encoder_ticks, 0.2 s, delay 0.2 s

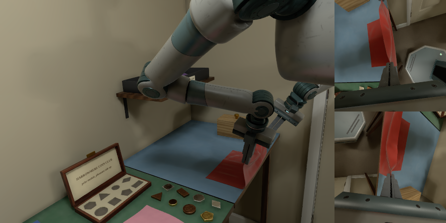R joints 31 62 -83 126 10 -51 -29, 437 -259 125, 48 23 -85, 77 35 53, 2. L joints 63 8 -127 127 23 -87 69, 327 -15 127, 34 -13 -93, -87 -41 -26, 2. Torso joints 935. Base. Camera -258 605 589, 85 -44 -30, -48 -87 -8
2402,2758,1100,3487,2163,1462,1717,2,2763,2140,603,3493,2314,1055,2828,2,935,0,0,2048

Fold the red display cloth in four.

2418,2753,1097,3483,2192,1454,1704,0,2771,2150,608,3494,2322,1073,2820,0,935,0,0,2048
